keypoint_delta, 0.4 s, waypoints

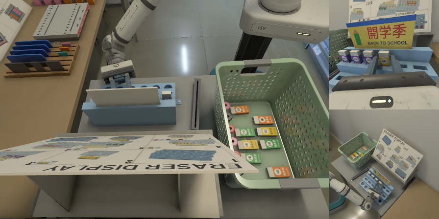R -176 513 360, 25 9 -96, -97 1 -25, 37. Camera 1427, -6 86 50, 100 7 0

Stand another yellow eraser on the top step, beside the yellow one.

R500479525495501498495503501
